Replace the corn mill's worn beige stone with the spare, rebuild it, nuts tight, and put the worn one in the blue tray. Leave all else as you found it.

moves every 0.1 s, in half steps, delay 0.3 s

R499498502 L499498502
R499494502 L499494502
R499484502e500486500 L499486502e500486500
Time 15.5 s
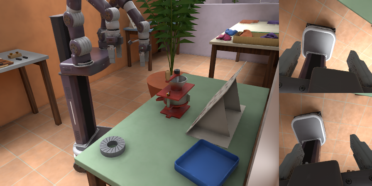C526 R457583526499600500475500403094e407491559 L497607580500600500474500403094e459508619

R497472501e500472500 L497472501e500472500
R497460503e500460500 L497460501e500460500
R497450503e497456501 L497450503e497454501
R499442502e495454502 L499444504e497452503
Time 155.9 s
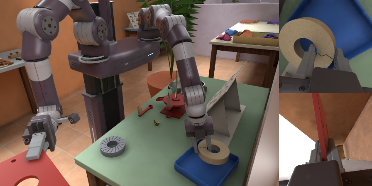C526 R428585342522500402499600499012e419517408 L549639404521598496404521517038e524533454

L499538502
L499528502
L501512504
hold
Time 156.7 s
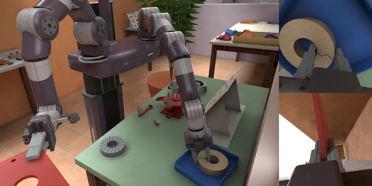C526 R428585342522500402499600499012e419517408 L549650404521598496404521517038e524546455

hold
hold
L499486504
L499464504
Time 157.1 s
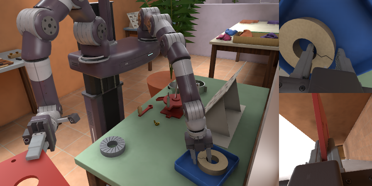C526 R428585342522500402499600499012e419517408 L549651404521598496404521516045e524548456

L497438503500502500500
L492416504
L468422499500508500500
L429452497500518500500
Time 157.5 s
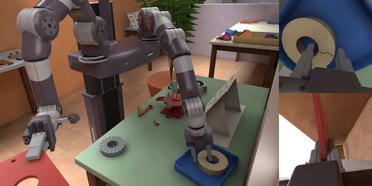C526 R428585342522500402499600499012e419517408 L549644404521598496404521517045e524539454

L401480496502524501500
L394490493502526501500
L394492493502526501500
L393492495500526500500
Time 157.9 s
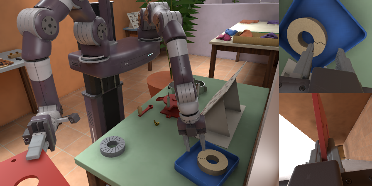C526 R428585342522500402499600499012e419517408 L533633402520598493407521530045e516526453

L391492494499526502500
L394492493501526503500
L394492493502526501500
L394492493500526500500
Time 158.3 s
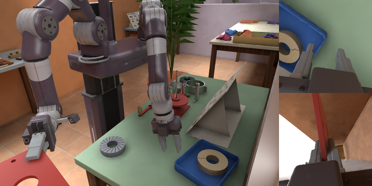C526 R428585342522500402499600499012e419517408 L513632400519598490413522545045e502524453

L396492494499526502500
L393492495499528502500
L405494497499524502500
L429494497499518502500
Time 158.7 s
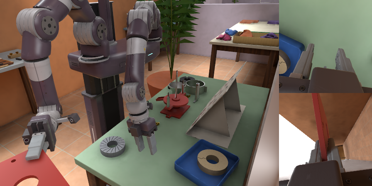C526 R428585342522500402499600499012e419517408 L491631398517598487424521561045e489525454

L458496499499510502500
L483496500500504500500
hold
hold
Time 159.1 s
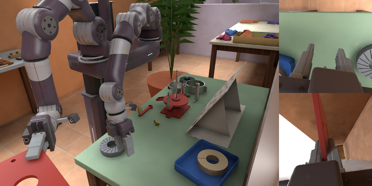C526 R428585342522500402499600499012e419517408 L475630397515598485433521571045e481528456

hold
L501498504
hold
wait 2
B497500502
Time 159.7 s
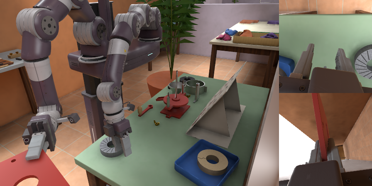C526 R428585342522500402499600499012e419517408 L474630396515598485433521571045e481528456

B488500506
B475501513
L497494509 B462501520
B451500525
B443500529
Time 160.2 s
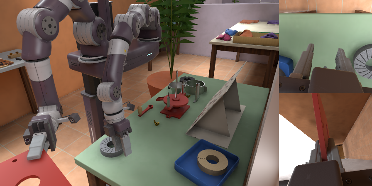C526 R428585344524500403499600500012e417517411 L473630399514598486432520570045e477528460

B439500531
B437500532
B438500532
B443501530
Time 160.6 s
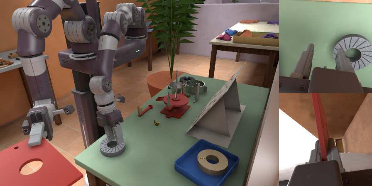C526 R422585358531499405500600499012e407517422 L463630416516598486426521564045e463527475

B451501526
B460501520
B474500513
B487500507
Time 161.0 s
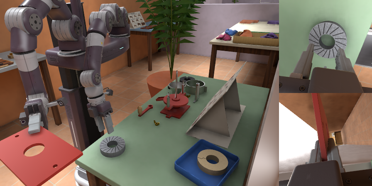C526 R416585370540499408500600499012e396517433 L452630432517598488421521557045e447528491

hold
hold
hold
hold
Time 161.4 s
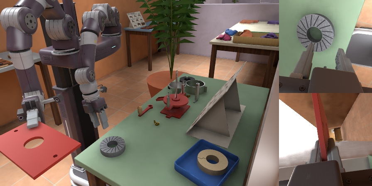C526 R414585373542500409500600499012e392517436 L448630436518598488419521555045e442528495

hold
hold
hold
hold
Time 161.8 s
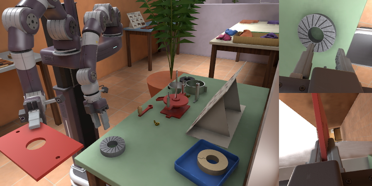C526 R415585373542499409499600499012e392517436 L448630436517598488419521555045e442528495

R501496503 L503514503500504500500
L505532504500510500500
L510554508500516500500
L512566507497520501500
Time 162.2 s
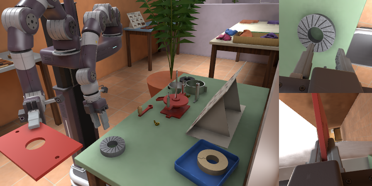C526 R415585373542500409499600499012e392517436 L449631436517598488420521556045e442529495

L512566507497518501500
L509554505500514500500
L503532503500508500500
hold
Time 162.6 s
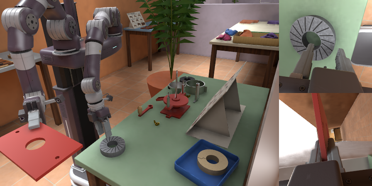C526 R415585373542500409499600499012e392517436 L451645437515598486429520567045e444540495

hold
L501498504
hold
hold
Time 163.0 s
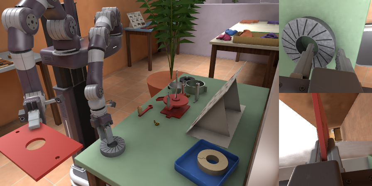C526 R415585373542500409499600499012e392517436 L451648437515598486430520569045e445545496

L499498502
R499500504e498506499 L499504502e498510499
R499508504e497514497 L499512504
R499510504e499516497 L501512504
Re499510497 L499502502
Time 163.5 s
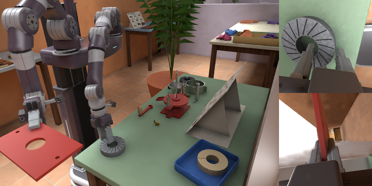C526 R415585373542500409499600499012e392518436 L451649437515598486430520568045e445545496

R501496503
hold
hold
L501498503498500499497
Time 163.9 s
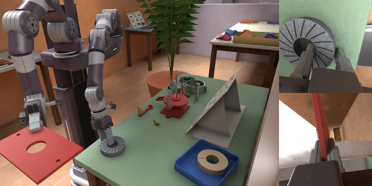C526 R415588373542500409499600499012e392520435 L451651437515598486430520568045e445547496

hold
L499498504500500500497
hold
L499498504500500500497
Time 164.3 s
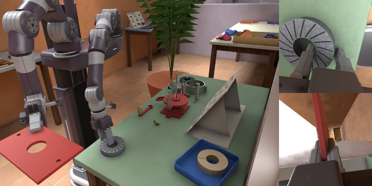C526 R415588373542500409499600499012e392520435 L451651437515598485430521568042e445547496

hold
L499498504500500500497
hold
hold
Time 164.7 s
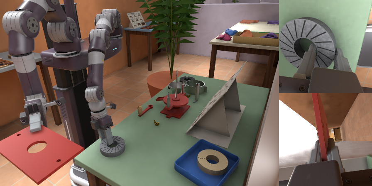C526 R415588373542500409499600499012e392520435 L451651437515598486430520568038e445547496

hold
L501474504
L504448508
R499492504 L516416514498496499500
L530400528498492499500
L549404546498488499500
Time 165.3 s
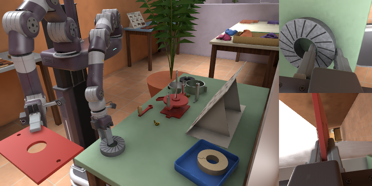C526 R415588373542500409499600499012e392520435 L452648437514598486430520568038e445541495

L565422560500484500500
L572434567501480498500
L575436568501480498500
L575438568501480498500
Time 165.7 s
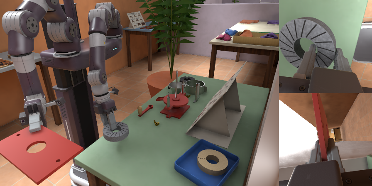C526 R415588373542499409499600499012e392520435 L459631445515598486425520563038e451518497

L575440568499480497497
L575440570499480497500
L575440570501480498500
L575438570501482498500
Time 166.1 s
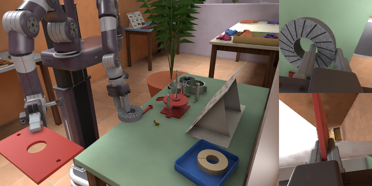C526 R415588373542500409499600499012e392520435 L477617461517598489416520550038e460502504

L575438570501482498500
L576438570501480498500
L576440570501480498500
L576440570499480497500
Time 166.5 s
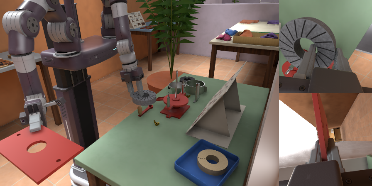C526 R415588373542500409499600499012e392520435 L490607474518598491411520540038e469490514

L576438570499480497500
L575438570501480498500
L575438570501480498500
L576442572499480497500
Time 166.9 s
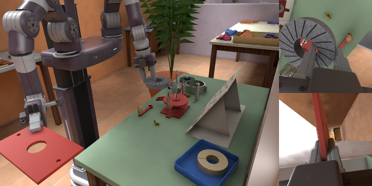C526 R415588373542500409499600499012e392520435 L506596488519598494406520527038e477480526

L573452569499482497500
L555484552501486498500
L531516531501492496500
L514518514
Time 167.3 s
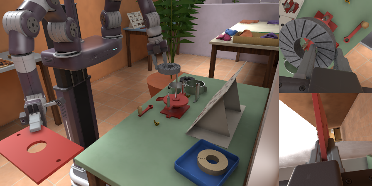C526 R415588373542500409499600499012e392520435 L522585503519598496403520513038e482473538

hold
hold
L499494504
L501498504
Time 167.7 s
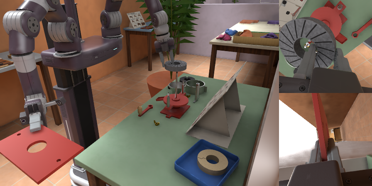C526 R415588373542500409499600499012e392520435 L528587508520598498402520508038e485475538

L501516504
L501538504499498497500
L499562504
L499578502
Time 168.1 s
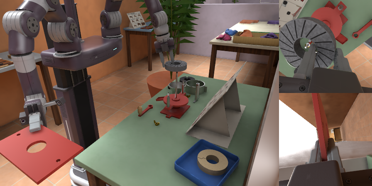C526 R415588373542500409499600499012e392520435 L528588508520598498402521508038e486476538

L499584504
L499586504
L499580504
L501576504
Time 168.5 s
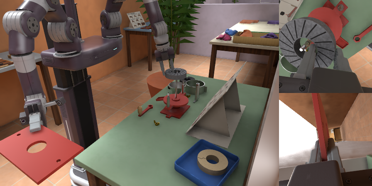C526 R415588373542500409499600499012e392520435 L528603508521598498402521507038e492488532

L506564502
L508554503
L506542502
L504532501
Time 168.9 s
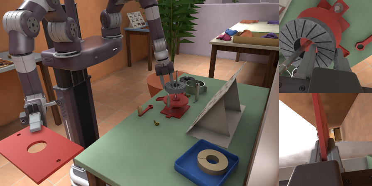C526 R415588373542500409499600499012e392520435 L528623508520598498402520507038e496503528

L502524501
L501520503
L501508503
hold
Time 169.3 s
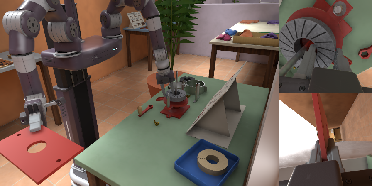C526 R415588373542500409499600499012e392520435 L529632508520598498402521507038e497512527

hold
L501502503500500500510
L501502503500500500507
L501502503
